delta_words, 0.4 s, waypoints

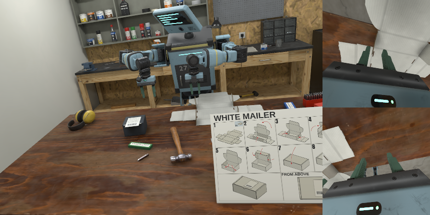R -152 492 1476, 1 100 1, -98 1 17, 60. L 144 524 1503, -1 100 0, 99 0 -16, 34. Base. Camera 633, -6 37 93, 99 15 0

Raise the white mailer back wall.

R right 0 L left 7 down 63 away 1 ccw 1 open 1 B500500500
